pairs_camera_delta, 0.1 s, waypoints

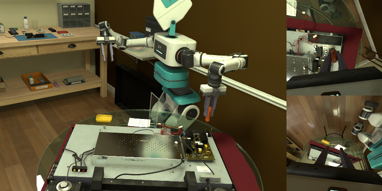R -249 -255 1906, 15 98 -14, 93 -9 35, 46. L 353 99 1446, -6 91 42, 96 -5 26, 23. Base. Camera 888, 6 -91 -42

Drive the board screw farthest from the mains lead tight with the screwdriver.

R: position x=+0 y=+1 z=+0 rotation rx=+0.0 ry=-0.1 rz=-0.1 | L: position x=+0 y=+0 z=+1 rotation rx=+1.7 ry=-24.5 rz=-11.3 grip=-22 | base forward=+0 left=+0 turn_left=+0.0
